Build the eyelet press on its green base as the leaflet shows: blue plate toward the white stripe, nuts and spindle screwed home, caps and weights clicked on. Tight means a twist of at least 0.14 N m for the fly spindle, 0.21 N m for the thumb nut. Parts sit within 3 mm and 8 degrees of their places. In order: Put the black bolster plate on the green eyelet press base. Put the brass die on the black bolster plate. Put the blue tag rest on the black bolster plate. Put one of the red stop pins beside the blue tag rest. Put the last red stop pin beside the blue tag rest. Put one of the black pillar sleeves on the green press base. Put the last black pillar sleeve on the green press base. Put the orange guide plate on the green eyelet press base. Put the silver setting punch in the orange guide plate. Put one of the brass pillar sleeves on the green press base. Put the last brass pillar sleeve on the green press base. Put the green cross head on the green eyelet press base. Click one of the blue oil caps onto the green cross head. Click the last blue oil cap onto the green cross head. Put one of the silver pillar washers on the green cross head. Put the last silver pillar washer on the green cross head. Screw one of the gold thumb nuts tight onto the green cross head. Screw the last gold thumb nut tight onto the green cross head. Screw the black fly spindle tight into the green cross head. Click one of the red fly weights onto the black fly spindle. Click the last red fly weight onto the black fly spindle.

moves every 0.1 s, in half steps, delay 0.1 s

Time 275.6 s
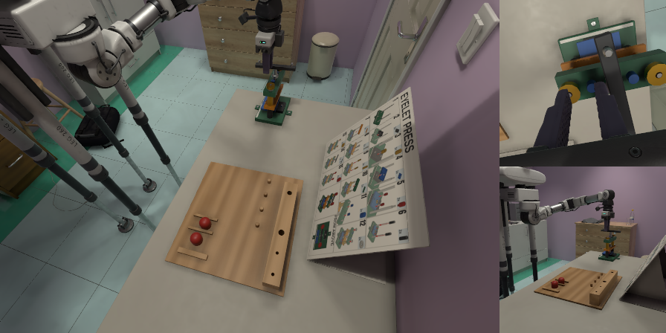C553 R510607429499600500533500594026e437564479

R486508542500500500500
R492502544
R503500544
R524500547
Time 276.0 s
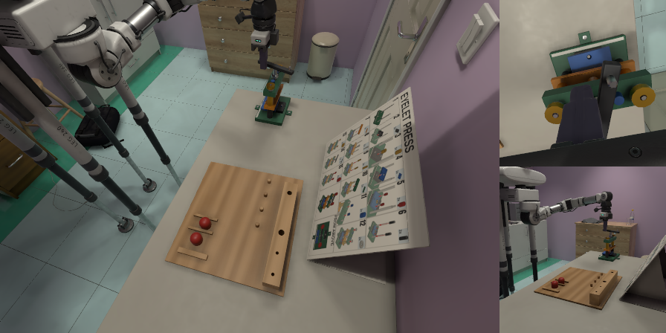C553 R507609437499600500533501594000e432565483

R546502554
R566502537
R580502508
R575500472
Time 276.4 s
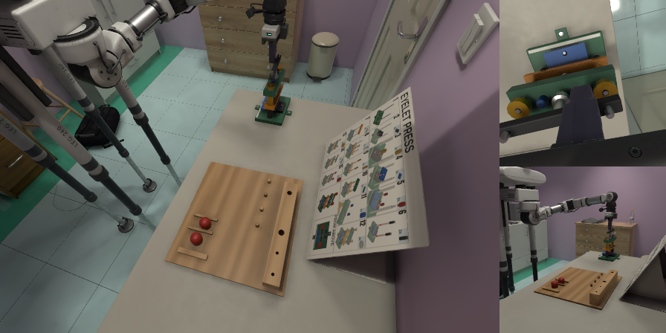C553 R518609445499600499533501594000e434566482

R557502444
R524502424
R493500420
R458500431
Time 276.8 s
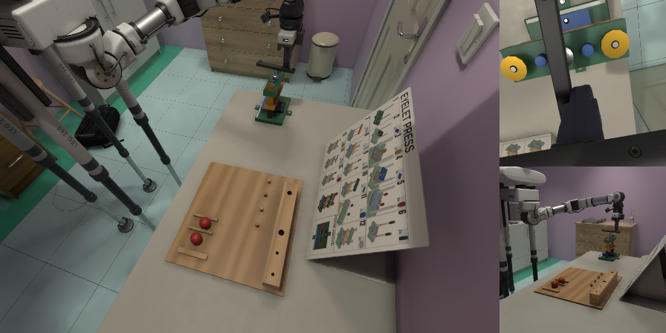C553 R527610434499600500533500594000e446566472

R433500454
R422500493
R423500527
R444500557
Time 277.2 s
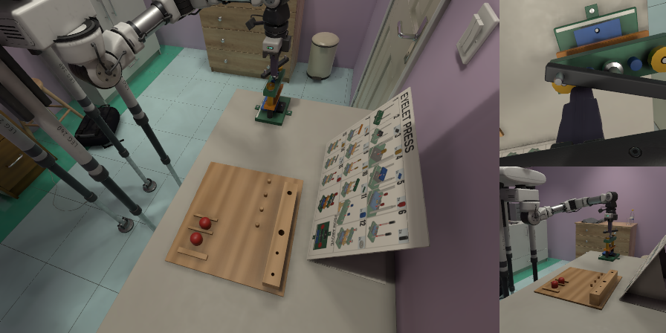C553 R514610427500600500533500594000e441565476

R472502575
R509502579
R539502572
R567502543
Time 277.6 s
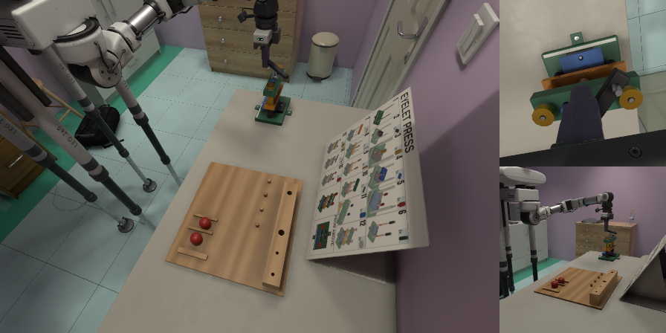C553 R510610442499600500533501594000e431567484

R580502511
R574502473
R559500445
R527500424
